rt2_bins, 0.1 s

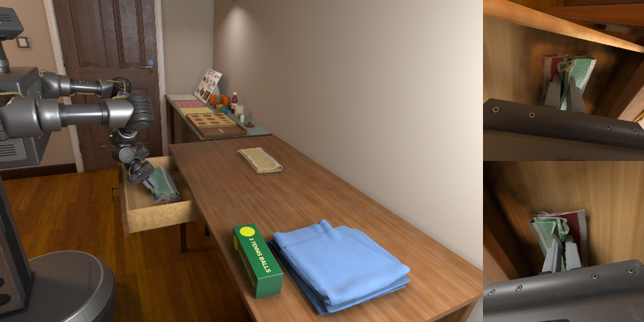R 502 -49 700, 53 -3 -85, -85 3 -53, 9. L 511 149 700, 53 -3 -85, 85 -3 53, 11. Base. Camera 340 -1204 1353, 42 81 -41, 90 -43 6

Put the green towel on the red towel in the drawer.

0 128 128 129 128 128 128 184 128 128 129 128 128 128 190 128 128 128
